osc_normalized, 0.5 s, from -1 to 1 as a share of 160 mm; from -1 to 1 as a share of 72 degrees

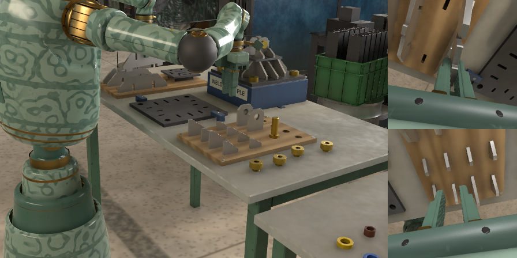R 448 -343 981, -1 -1 -100, 0 -100 1, 24. L 469 249 977, 0 0 -100, 25 -97 0, 8. Base. Camera -385 -1453 1376, 51 79 -35, 85 -53 2

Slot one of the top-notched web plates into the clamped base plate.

[0.000, 0.000, 0.000, 0.000, 0.000, 0.000, 0.56, 0.104, -0.700, -0.121, 0.003, 0.001, 0.485, 1.00, 0.000, 0.000, 0.000]
